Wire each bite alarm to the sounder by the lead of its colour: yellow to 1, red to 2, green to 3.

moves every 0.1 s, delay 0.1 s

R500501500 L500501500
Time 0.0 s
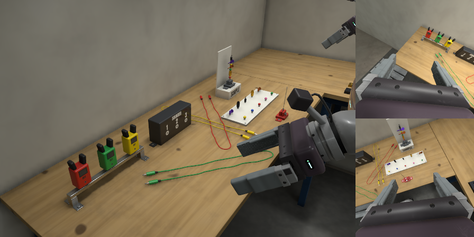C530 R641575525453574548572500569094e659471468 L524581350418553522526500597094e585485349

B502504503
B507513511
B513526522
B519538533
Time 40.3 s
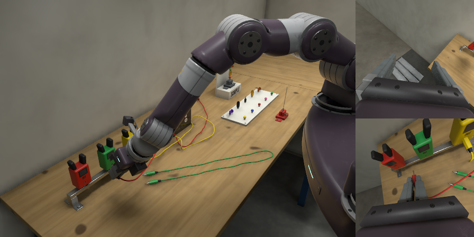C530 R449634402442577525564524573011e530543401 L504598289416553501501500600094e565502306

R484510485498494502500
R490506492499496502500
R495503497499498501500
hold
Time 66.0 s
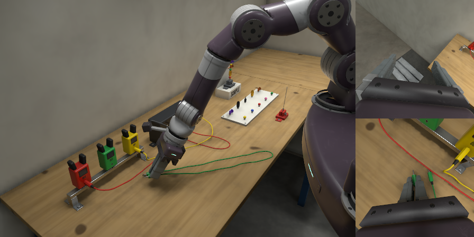C530 R476642419452588493485500599011e542534423 L504598290415553501501500600094e564502305

R485472487502527499500
R477479486501529500500
R471491489500529501500
R468503495500529502500
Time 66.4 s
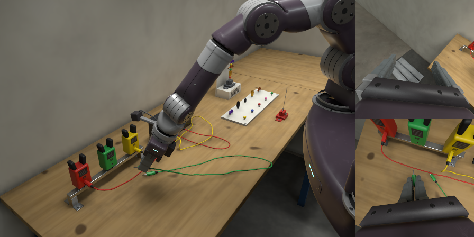C530 R467633414455588514526498597011e542534413 L504598289415553501501500600094e564502306

R473511502500527502500
R480513506500523503500
R488510507499516503500
R494506506499509503500
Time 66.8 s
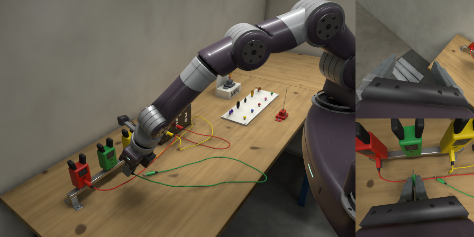C530 R458638416460587528556499583011e536546409 L504598290416554501501500600094e564502306

R498503504500504502500
hold
R501501500
hold
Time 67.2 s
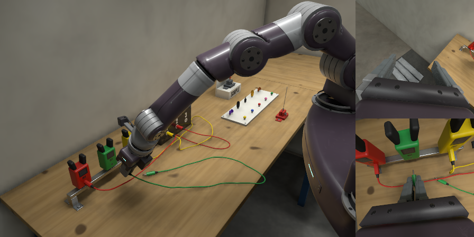C530 R457639416459587529559500581011e535548409 L504598290415553501501500600094e564502305

R501501501
R497500504
R493499507500501500500
R491499508
R491500507500500500500
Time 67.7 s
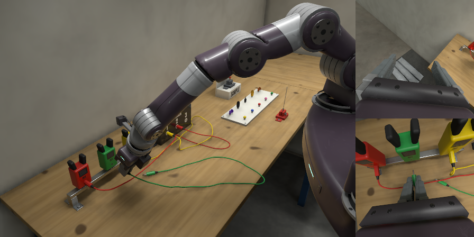C530 R455638418460587530560500580011e534549410 L504598290415553501501500600094e564502305

R493500507
R495500506
R495500505
R496501504
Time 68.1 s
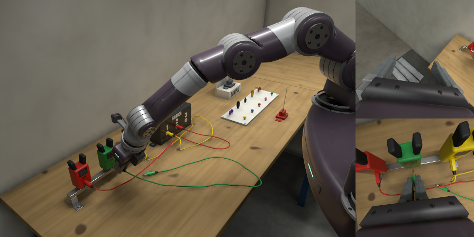C530 R452638420460587530560500580011e532551411 L504598290415553501501500600094e565502305

R496500504
R497501504
hold
hold
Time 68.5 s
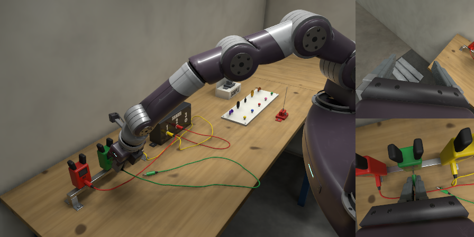C530 R450638422460587530560500580011e531552412 L504598289415553501501500600094e564502305

hold
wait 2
R498500503
R496500504
R495500505
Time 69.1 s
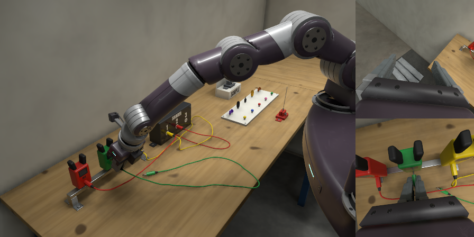C530 R450638422461587530559500580011e531553412 L504598289415553501501500600094e564502305

R495500505
R495499506
R494499506
R493499507
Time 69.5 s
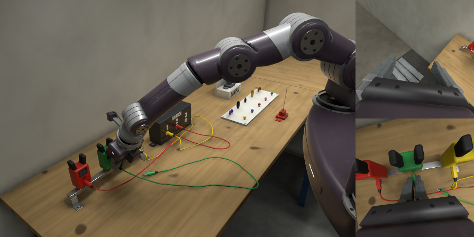C530 R449638423461587529559500581011e530553413 L504598289415553501501500600094e565502305

R492499507
hold
hold
hold
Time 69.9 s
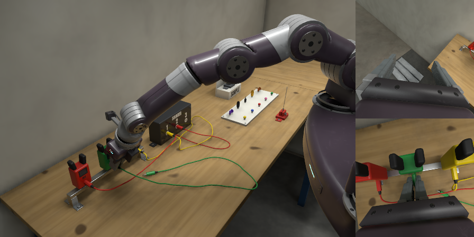C530 R448638423461588529559500580011e529554413 L504598289415553501501500600094e565502306

R498500503
R500500501
R502500500
R503500499
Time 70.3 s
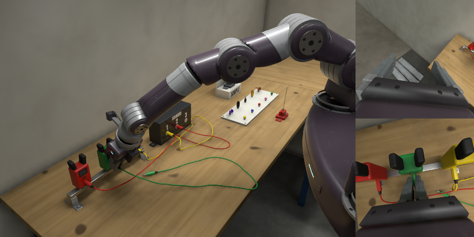C530 R448638423460587529559500580011e530553413 L504598290416553501501500600094e564502306

hold
hold
R502501500500500500514
hold
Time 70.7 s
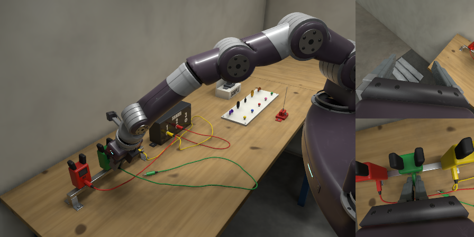C530 R448638423460587530560500580019e530553413 L504598290415553501501500600094e564502305

R501500501
hold
R501501501
hold
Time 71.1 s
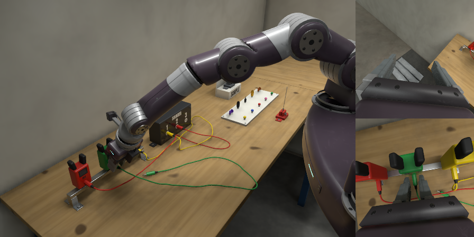C530 R448638423460587530560500580025e530553413 L504598290415553501501500600094e564502305

hold
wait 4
R502500501
hold
hold
